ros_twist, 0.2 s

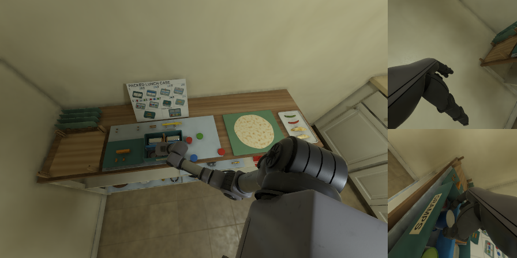R 531 -278 86, 32 -34 -88, 83 55 8, 25, tips 16 18 124, 23 71 125, 5 45 63, -12 43 56, -28 40 51. L 386 238 296, 52 30 -80, -83 -7 -56, 96, tips 15 12 123, 26 -105 124, 5 -106 125, -16 -106 122, -40 -102 103. Base. Camera 191 -60 953, 23 -45 -86, -89 -46 0

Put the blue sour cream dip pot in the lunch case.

right_twist: {linear: {x: 0.000, y: 0.001, z: -0.023}, angular: {x: 0.00, y: 0.00, z: 0.00}}
right_gripper: {position: 0.010}
right_thumb: {thumb_x: 0.000, thumb_y: 0.000, thumb_z: 0.000}
right_index: {index_x: 0.000, index_y: 0.000, index_z: 0.000}
right_middle: {middle_x: 0.000, middle_y: 0.000, middle_z: 0.000}
right_ring: {ring_x: 0.000, ring_y: 0.000, ring_z: 0.000}
right_little: {little_x: 0.000, little_y: 0.000, little_z: 0.000}
left_twist: {linear: {x: 0.000, y: 0.000, z: 0.000}, angular: {x: 0.00, y: 0.00, z: 0.00}}
left_gripper: {position: 0.096}
left_thumb: {thumb_x: 0.000, thumb_y: 0.000, thumb_z: 0.000}
left_index: {index_x: 0.000, index_y: 0.000, index_z: 0.000}
left_middle: {middle_x: 0.000, middle_y: 0.000, middle_z: 0.000}
left_ring: {ring_x: 0.000, ring_y: 0.000, ring_z: 0.000}
left_little: {little_x: 0.000, little_y: 0.000, little_z: 0.000}
cmd_vel: {linear: {x: 0.000, y: 0.000}, angular: {z: 0.00}}
